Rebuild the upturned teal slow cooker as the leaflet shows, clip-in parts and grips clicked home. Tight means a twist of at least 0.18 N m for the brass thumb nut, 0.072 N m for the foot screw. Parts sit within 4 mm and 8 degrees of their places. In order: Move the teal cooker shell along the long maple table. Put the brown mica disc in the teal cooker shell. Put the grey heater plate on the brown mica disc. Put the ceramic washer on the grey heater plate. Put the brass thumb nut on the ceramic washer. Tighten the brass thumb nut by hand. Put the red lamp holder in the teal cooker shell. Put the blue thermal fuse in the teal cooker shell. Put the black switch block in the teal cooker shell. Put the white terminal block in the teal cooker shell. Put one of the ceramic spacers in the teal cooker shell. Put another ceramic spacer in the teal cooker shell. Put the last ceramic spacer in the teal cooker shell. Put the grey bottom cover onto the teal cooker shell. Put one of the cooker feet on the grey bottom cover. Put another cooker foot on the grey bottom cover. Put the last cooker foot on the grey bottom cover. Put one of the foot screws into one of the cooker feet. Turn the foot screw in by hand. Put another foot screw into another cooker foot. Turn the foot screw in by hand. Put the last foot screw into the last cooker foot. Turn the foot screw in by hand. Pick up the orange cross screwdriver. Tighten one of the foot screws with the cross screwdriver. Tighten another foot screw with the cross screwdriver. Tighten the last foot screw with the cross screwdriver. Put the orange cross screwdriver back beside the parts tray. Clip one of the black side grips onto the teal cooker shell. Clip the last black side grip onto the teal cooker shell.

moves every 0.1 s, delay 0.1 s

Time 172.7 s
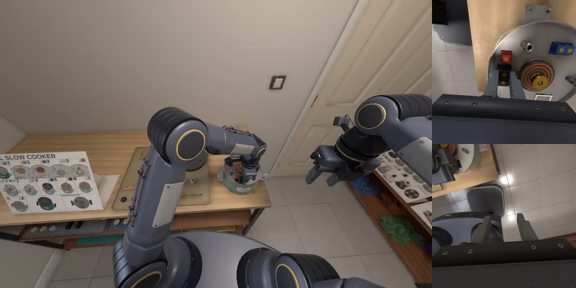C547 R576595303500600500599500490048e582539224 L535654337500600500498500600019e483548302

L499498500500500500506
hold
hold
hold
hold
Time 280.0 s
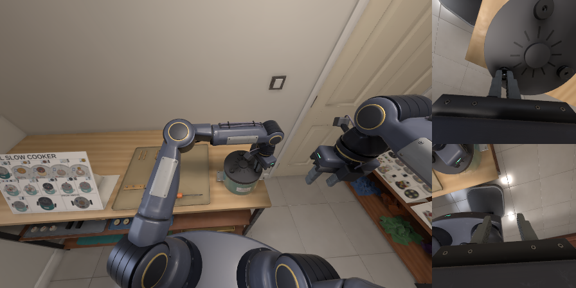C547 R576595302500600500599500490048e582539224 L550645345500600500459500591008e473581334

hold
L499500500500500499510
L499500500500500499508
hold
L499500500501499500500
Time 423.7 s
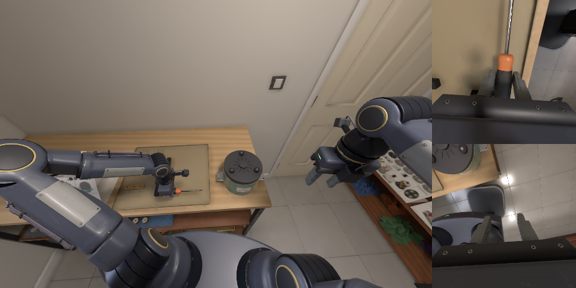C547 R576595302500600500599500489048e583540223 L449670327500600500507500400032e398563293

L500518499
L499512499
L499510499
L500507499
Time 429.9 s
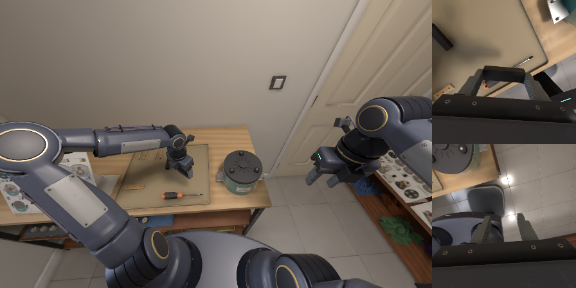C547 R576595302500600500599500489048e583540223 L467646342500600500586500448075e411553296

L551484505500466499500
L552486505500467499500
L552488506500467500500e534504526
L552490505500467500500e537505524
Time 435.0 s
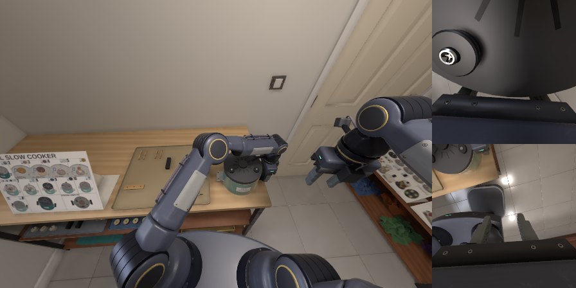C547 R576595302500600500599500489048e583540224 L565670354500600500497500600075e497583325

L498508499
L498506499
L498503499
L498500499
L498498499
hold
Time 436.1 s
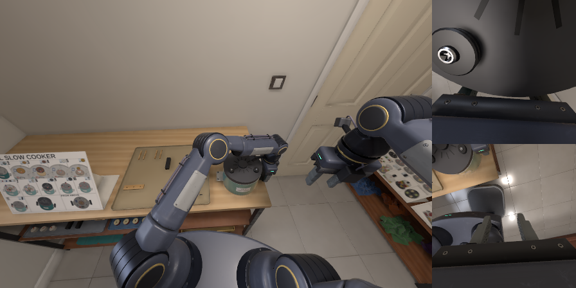C547 R575595302500600500599500489048e582540223 L564670353500600499497501600076e497583324

L499495499
L500490499
L499479500501501500500
L497466500
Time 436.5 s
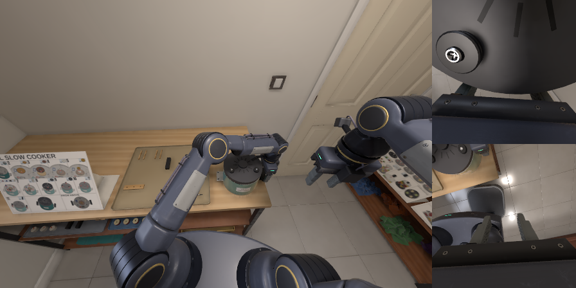C547 R575595302500600500599500489048e583540223 L565668353500600500497500600081e497582324

L492456500500504500500
L485450501500509500500e481478499
L476454503500515500508
L465460505500521500500
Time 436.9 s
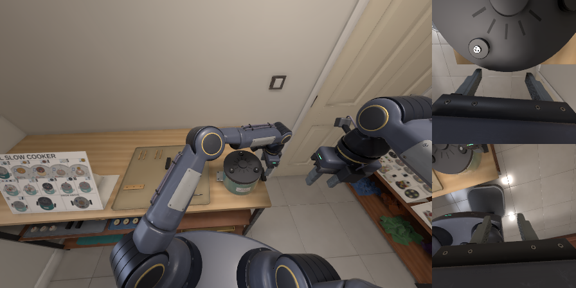C547 R575595302500600500599500489048e582540223 L562651354500600500504500600081e492574322

L457471506499526500500
L451481508499530500500
L448491508500532501500
L446497508500534501500e452492505
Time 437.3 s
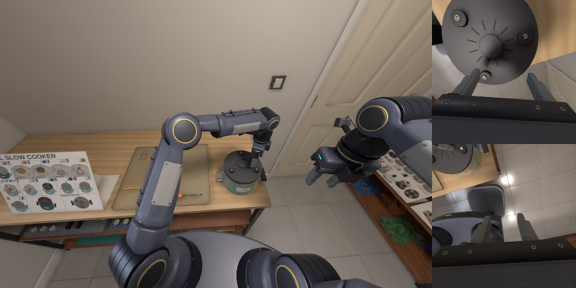C547 R575595302500600500599500489048e583540223 L545638357501600500540500592089e475564323

L445500508500534500500
L445502509499534500500
L445502509500534500500
L447503508500534501500
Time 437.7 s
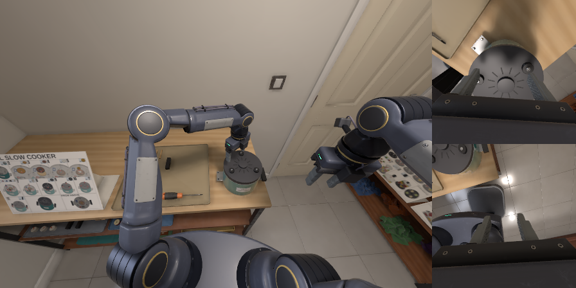C547 R576595302500600500599500489048e583540223 L522638361500600500579500562089e455561324

L447504508500534501500e458503497
L448506508500534500500
L446509509500535500500
L447510508500535501500
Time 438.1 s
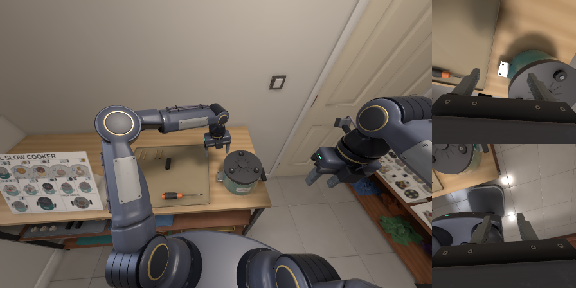C547 R576595302500600500599500489048e583540223 L500640364500600500599500517089e437561322

L449511508500534501500
L449513508500534500500e466511493
L448515508500534500500e466514493
L449517508500534501500e469514493
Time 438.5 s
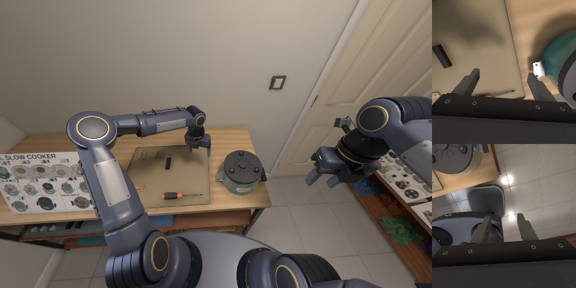C547 R576595302500600500599500489048e583540223 L478645368500600500594500466089e422564318

L450518508500534501500
L451518508500534500500
L449518508500534500500
L450518508500534500500
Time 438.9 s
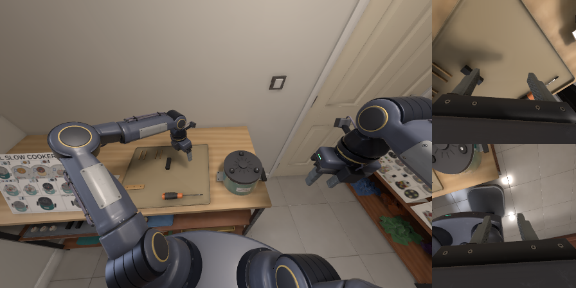C547 R576595302500600500599500489048e583540223 L457653372500600500567500425089e409570314

L452519508500533501500e476521493
L455521507500531501500
L463524505500525500500
L476528503501517500500
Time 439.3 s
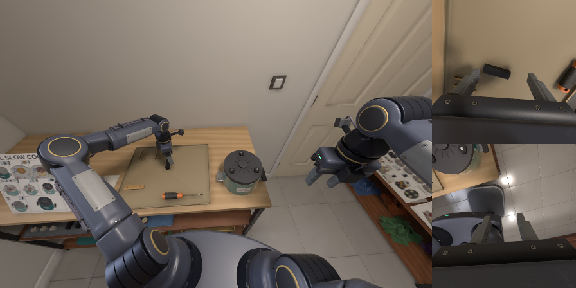C547 R576595302500600500599500489048e583540223 L436661375500600500524500403089e399578311

L487527502501510500500
L496520500
L499512499
L500505499500500501500
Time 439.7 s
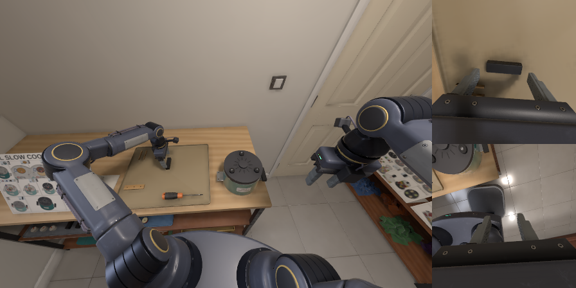C547 R576595302500600500599500489048e583540223 L429672377501600500507500400089e396584311

hold
hold
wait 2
L501499499
L502499499
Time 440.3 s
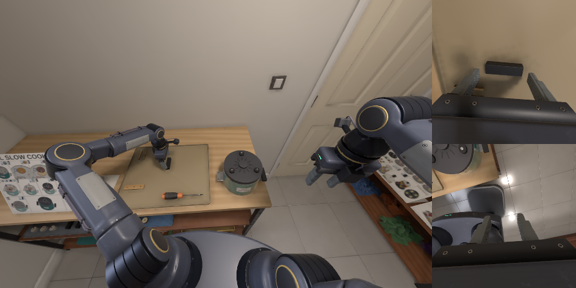C547 R576595302500600500599500489048e583540223 L429674377500600500507500400089e396585312

hold
hold
hold
L500504499
L499509499
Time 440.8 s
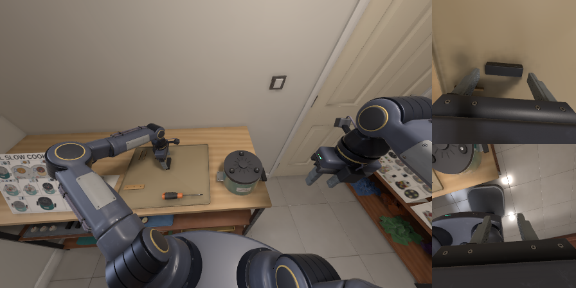C547 R576595302500600500599500489048e583540223 L429674377500600500507500400089e396585312

L499512499
L500511499
L501507498
Le497505499
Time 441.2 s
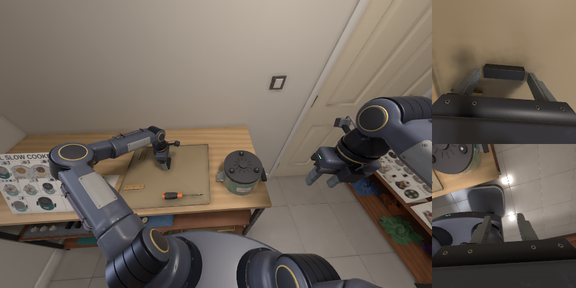C547 R576595302500600500599500489048e583540223 L429678377500600500507500400089e396587313

L500499499
L500499499500500500471
hold
L500499499
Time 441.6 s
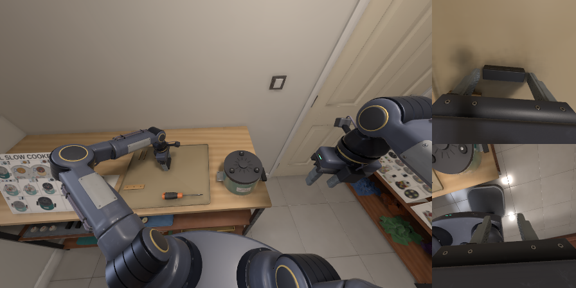C547 R576595302500600500599500489048e583540223 L429679376500600500507500400089e396588313

hold
hold
hold
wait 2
L501493499
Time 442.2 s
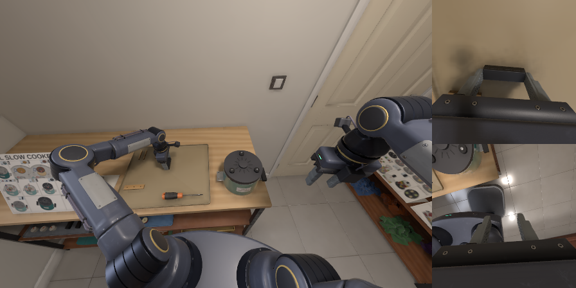C547 R576595302500600500599500489048e583540223 L429679376500600500507500400075e396588313

L501485499
L505472498
L511463496
L522460492500501500500
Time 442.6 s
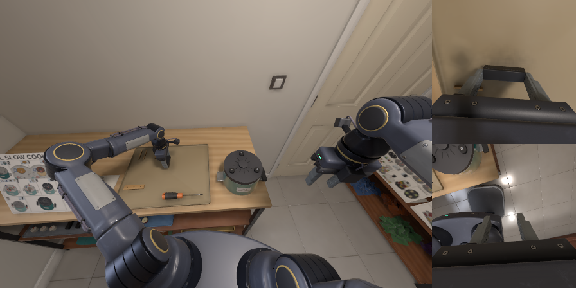C547 R576595302500600500599500489048e583540223 L431671376500600500507500400075e396585312

L531464489
L541470486e512483501
L546478484e513488504
L548484483500501500500e516490507
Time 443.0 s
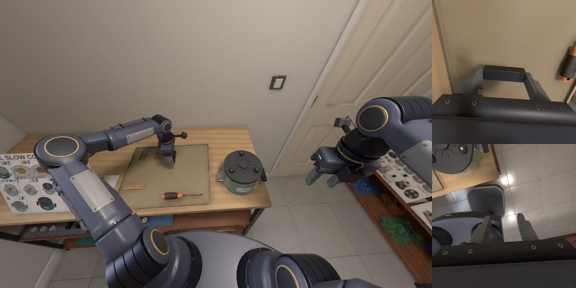C547 R576595302500600500599500489048e583540223 L445657372500600500507500400075e401575311

L549485483e518490509
L548485483e519491511
L548486483500501499500e521493512
L550485482e523494512
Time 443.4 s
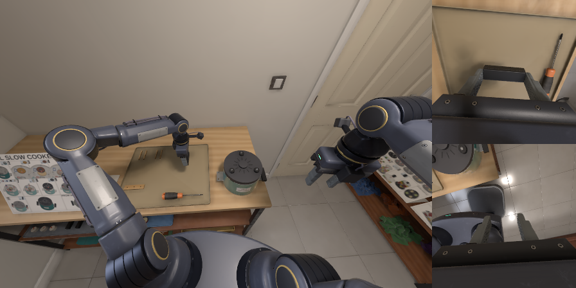C547 R576595302500600500599500489048e583540223 L468650364500600500505500400075e410570315

L549485482500501500500e525495513
L548485483500501500500
L549486483
L548490483500501500500
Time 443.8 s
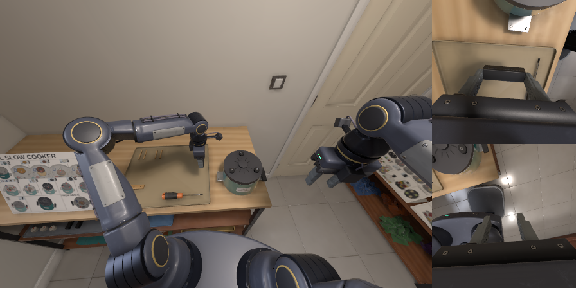C547 R576595302500600500599500489048e583540223 L486645358500600500504500400075e418568319

L545496484
L534509488e523508515
L520521492500501499500
L509523495
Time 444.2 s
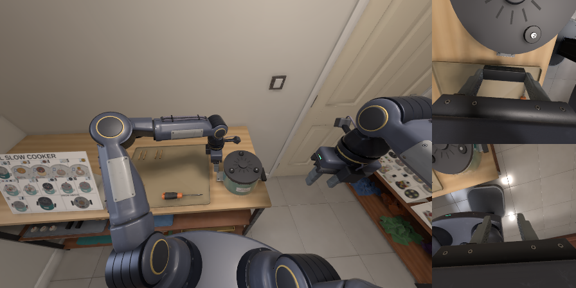C547 R576595302500600500599500489048e583540223 L502646353499600500503500400075e431568325

L503516498
L500507499
hold
L499500499
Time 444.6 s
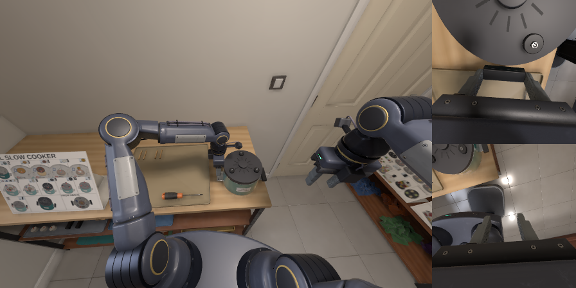C547 R576595302500600500599500489048e583540223 L504652352500600500502500400075e433572328

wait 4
L499499500
hold
L499500499
hold
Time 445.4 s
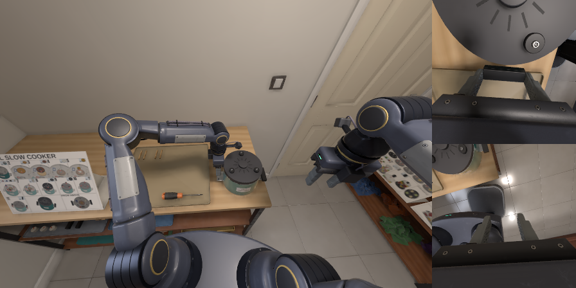C547 R576595302500600500599500489048e583540223 L504652352500600500502500400075e433572328

hold
L500505499
L500511499
L500519499
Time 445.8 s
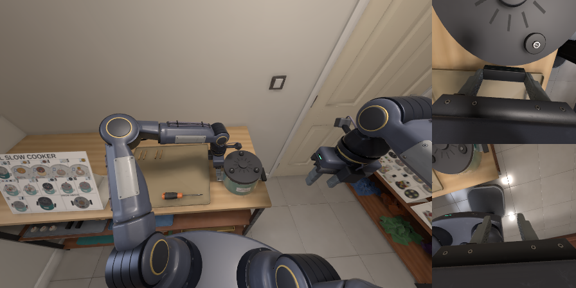C547 R576595302500600500599500489048e583540223 L504654352500600500502500400075e433572329

L499525499
L499526499
L500522499e501512507
L500514499e501509505
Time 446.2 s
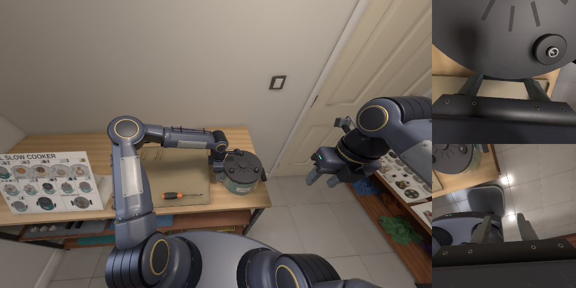C547 R576595302500600500599500489048e583540223 L504664352500600500502500400075e434576331

L499508499e500507503
L499506499
L500506499
L500505499
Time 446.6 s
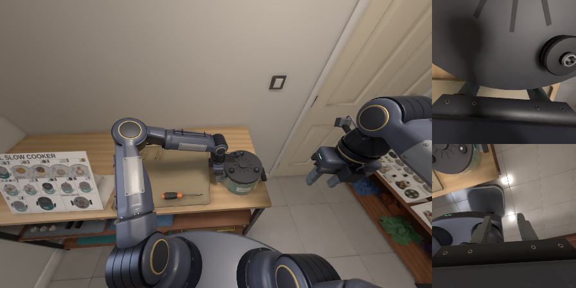C547 R576595302500600500599500489048e583540223 L504668352500600500503500400075e434579333

L500504499
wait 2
L500503499
L499506499
L499508499
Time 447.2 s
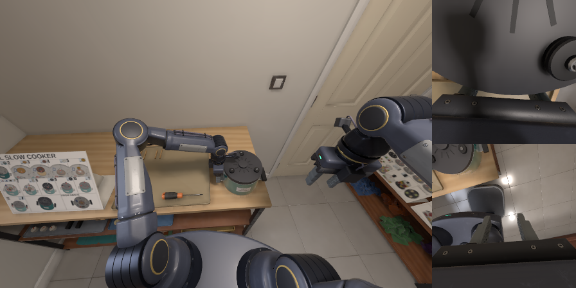C547 R576595302500600500599500489048e583540223 L504669352500600500502500400075e435580333

L499509499
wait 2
L499506499
L499504499
L499501499
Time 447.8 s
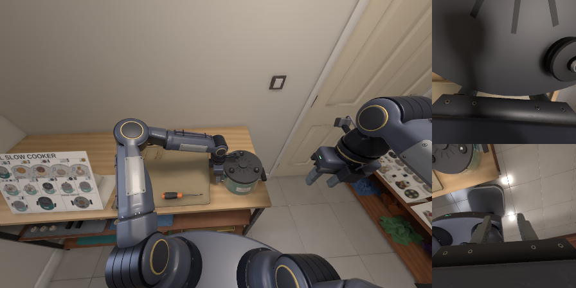C547 R576595302500600500599500489048e583540224 L504670352500600500502500400075e435580334

L499499499
L499498499
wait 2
L499498499500499500510
L499498499500499500506
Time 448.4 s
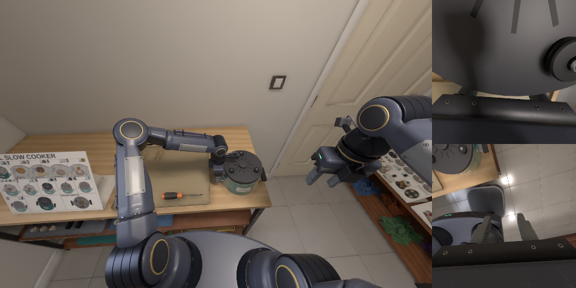C547 R576595302500600500599500489048e583540223 L504670352500600500503500400075e435580333

hold
hold
L500499499
hold
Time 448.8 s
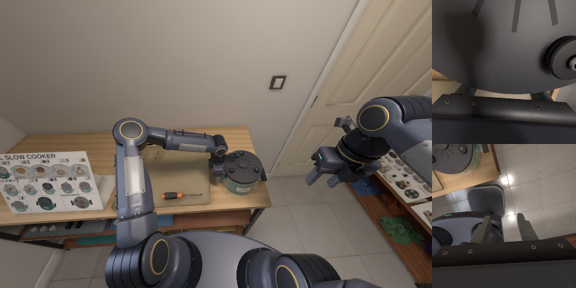C547 R576595302500600500599500489048e583540223 L504669352500600500503500400081e435580333

L500497499
L499491499
L500481499
L500471499
L499462499e494484490
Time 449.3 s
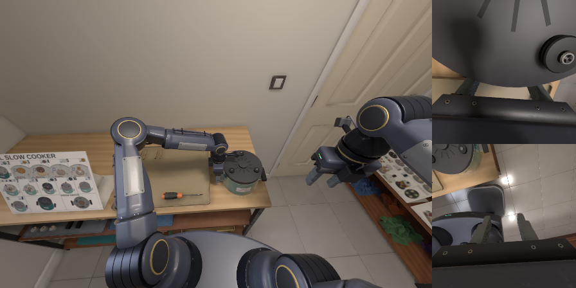C547 R576595302500600500599500489048e583540223 L504665352500600500503500400081e434578332

L498457498e493483488
L495455496e491480485
L490455493e489479482
L483458489e484478478
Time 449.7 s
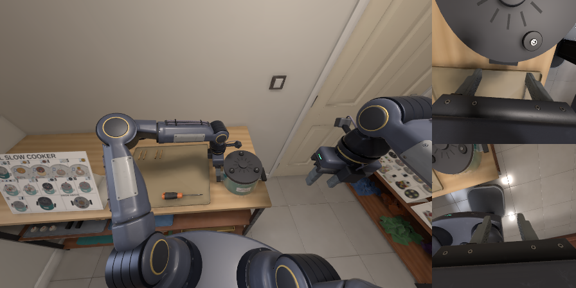C547 R576595302500600500599500489048e583540223 L503648351500600500503500400081e431570326

L477461485e479478473
L471464481e475478468
L467469478
L466473478
